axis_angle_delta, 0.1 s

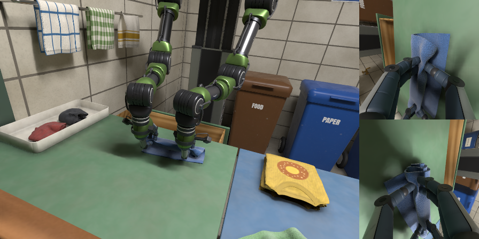R 544 -64 842, -65 -1 -76, -76 -1 65, 3, tips 0 -17 145, 12 3 148, -12 4 146. L 530 92 842, -65 -4 -76, 76 5 -65, 6, tips 0 18 145, 12 -5 148, -12 -6 147. Base. Camera 1179 264 1273, -86 -29 -43, -36 93 8

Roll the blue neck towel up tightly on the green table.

right position: 0.0 0.0 -0.1; rotation: 0.12 -0.99 0.01 2.0; gripper: 0.0; thumb: 0.0 1.0 -0.4; index: 0.0 -1.1 -0.5; middle: 0.0 -0.8 -0.4
left position: 0.0 0.0 -0.2; rotation: 0.10 -1.00 0.00 2.5; gripper: 0.0; thumb: 0.0 -1.0 -0.3; index: 0.0 1.0 -0.5; middle: 0.0 1.0 -0.4
